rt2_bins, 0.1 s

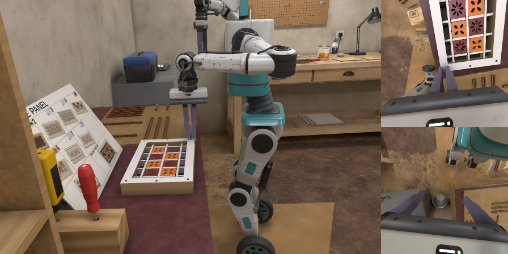R 310 -208 281, 0 0 -100, 0 100 0, 128. L 223 509 62, 0 0 -100, 98 20 0, 10. Base. Camera -19 1447 450, 23 -91 -35, -97 -23 -5

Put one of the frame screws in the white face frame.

0 128 128 128 128 128 128 0 128 129 128 128 128 128 255 128 128 128
